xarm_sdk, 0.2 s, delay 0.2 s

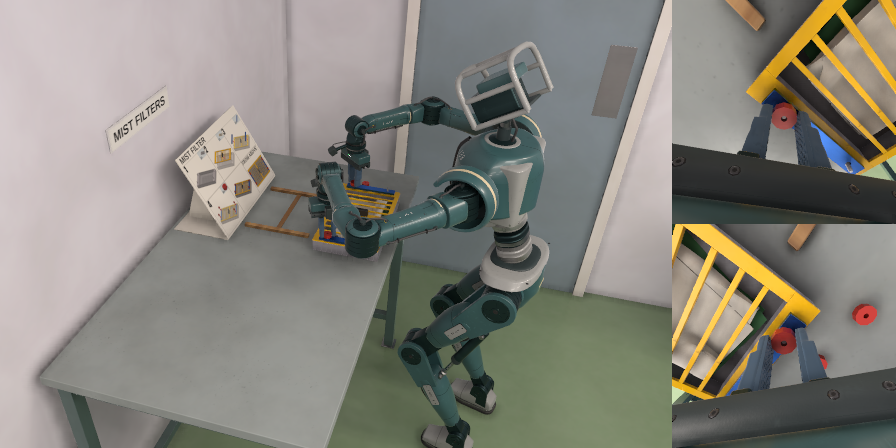R 514 -15 67, 0 -1 -100, 90 -43 0, 26. L 430 299 68, -1 1 -100, -71 -71 0, 26. Base. Camera -371 1617 1171, 41 -71 -57, -86 -52 2
right.set_servo_cartesian([513.9, -14.8, 66.9, 179.9, 0.3, 64.6])
right.set_gripper_position(199)
left.set_servo_cartesian([429.7, 298.5, 67.9, -179.9, 0.7, -45.0])
left.set_gripper_position(199)
base.move(0.0, 0.0, 0.0)

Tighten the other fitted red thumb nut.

right.set_servo_cartesian([513.9, -14.8, 67.0, 179.4, -0.1, 17.1])
right.set_gripper_position(122)
left.set_servo_cartesian([429.7, 298.6, 67.9, -180.2, 0.4, -92.2])
left.set_gripper_position(122)
